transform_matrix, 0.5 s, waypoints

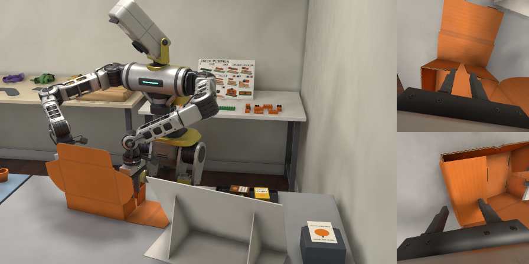R 483 -124 96, 7 33 -94, -9 94 33, 70. L 460 110 81, 1 0 -100, 100 3 1, 33. Base. Camera 1627 872 853, -86 -37 -36, -39 92 0
right matrix: -0.993 -0.092 0.070 0.483 -0.064 0.941 0.332 -0.124 -0.097 0.325 -0.941 0.096; gripper: 0.070
left matrix: -0.031 0.999 0.007 0.460 1.000 0.031 0.000 0.110 0.000 0.007 -1.000 0.081; gripper: 0.033
base: 0.000 0.000 0.000

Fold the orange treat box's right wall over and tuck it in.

right matrix: -0.912 -0.100 0.397 0.493 -0.059 0.992 0.113 -0.119 -0.405 0.080 -0.911 0.055; gripper: 0.049
left matrix: -0.031 1.000 -0.002 0.460 1.000 0.031 0.001 0.112 0.001 -0.002 -1.000 0.069; gripper: 0.035
